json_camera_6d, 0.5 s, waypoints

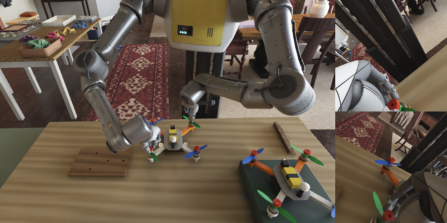R -74 154 851, 2 80 60, 29 -58 76, 13, tips 16 36 134, 26 66 135, 7 66 135, -11 44 65. L 120 33 1007, 1 81 59, -6 59 -81, 13, tips 16 -36 133, 26 -65 135, 6 -65 135, -11 -44 67. Base. Camera 1532, -3 -80 -59
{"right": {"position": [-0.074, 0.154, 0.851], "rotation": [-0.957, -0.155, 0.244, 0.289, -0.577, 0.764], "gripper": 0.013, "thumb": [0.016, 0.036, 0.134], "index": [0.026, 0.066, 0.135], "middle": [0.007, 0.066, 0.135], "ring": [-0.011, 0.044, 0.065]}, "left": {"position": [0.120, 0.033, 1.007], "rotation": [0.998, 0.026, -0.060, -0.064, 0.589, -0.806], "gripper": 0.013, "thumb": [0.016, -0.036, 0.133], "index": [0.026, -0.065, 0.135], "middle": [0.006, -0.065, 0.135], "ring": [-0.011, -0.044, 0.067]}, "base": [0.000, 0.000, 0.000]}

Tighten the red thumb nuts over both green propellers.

{"right": {"position": [-0.076, 0.153, 0.852], "rotation": [-0.208, -0.580, 0.788, 0.978, -0.143, 0.153], "gripper": 0.000, "thumb": [0.017, 0.051, 0.129], "index": [0.024, 0.056, 0.132], "middle": [0.007, 0.059, 0.132], "ring": [-0.011, 0.045, 0.061]}, "left": {"position": [0.120, 0.031, 1.008], "rotation": [0.386, 0.542, -0.747, -0.922, 0.248, -0.297], "gripper": 0.000, "thumb": [0.017, -0.053, 0.127], "index": [0.024, -0.055, 0.132], "middle": [0.006, -0.055, 0.131], "ring": [-0.011, -0.045, 0.062]}, "base": [0.000, 0.000, 0.000]}
